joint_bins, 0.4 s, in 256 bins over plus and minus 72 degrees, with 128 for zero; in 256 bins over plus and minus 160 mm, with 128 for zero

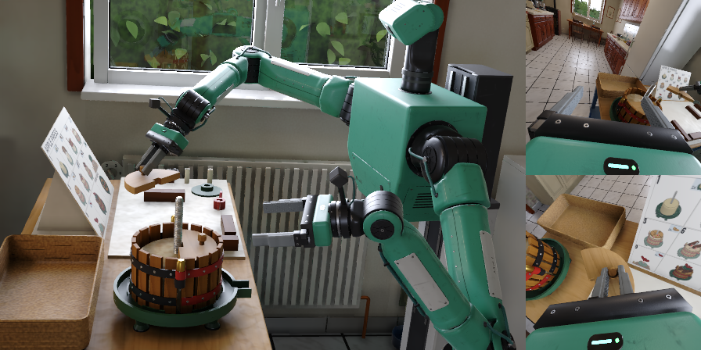R joints 103 52 -108 109 -115 44 46, 683 -197 212, 63 31 -71, 43 -90 -1, 18. L joints 4 41 31 127 -105 64 -5, 539 416 313, 88 -42 -20, -40 -91 13, 110. Torso joints 588. Base. Camera 889 1539 801, -27 -91 -32, -96 26 7

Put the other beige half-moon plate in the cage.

128 109 132 116 146 123 108 0 128 128 128 128 128 128 128 255 129 128 128 128
